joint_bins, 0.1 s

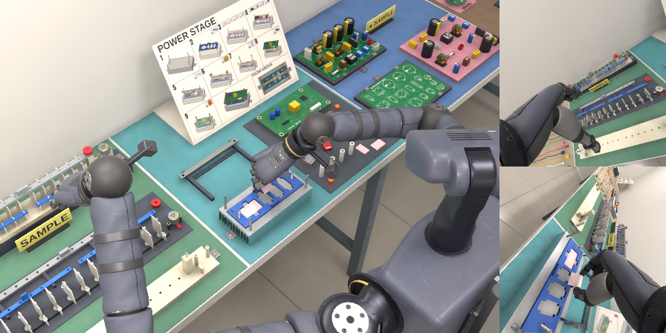R joints 68 33 -69 106 65 -63 -25, 543 -25 94, 41 -8 -91, 7 100 -6, 14, tips 15 26 124, 15 67 125, 7 43 68, -10 41 61, -22 40 55. L joints 98 67 -59 93 74 -97 30, 540 421 353, 0 0 -100, -99 -17 0, 96, tips 15 12 123, 21 -106 124, 4 -106 125, -13 -107 122, -28 -104 102. Torso joints 628. Base. Camera -208 688 1333, 49 -44 -75, -65 -76 1

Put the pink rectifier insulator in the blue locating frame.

126 128 127 128 125 130 129 0 128 128 128 128 128 128 128 128 128 128 128 128 128 128 128 128 128 128 128 128 128 128 255 128 128 128 128 128 128 128 128 128 128 128 128 128 128 128 128 128 128 128
